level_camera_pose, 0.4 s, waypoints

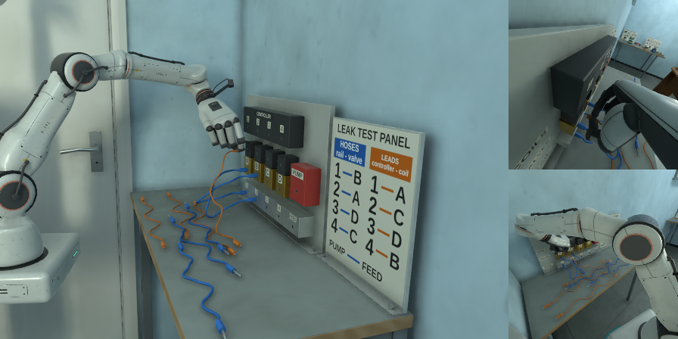R -52 248 1425, 30 95 12, 39 0 -92, 0, tips 26 61 155, 27 85 156, 9 64 90, -14 61 80, -32 60 73. Base. Camera 436, 0 21 98, 100 -2 0
R487562606530595512539500408000t500500500i500500500m500500500r500500500l500500500 B500500500

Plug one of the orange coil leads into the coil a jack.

R488562607530595512539500408000t504526482i503475485r499500500l501500500
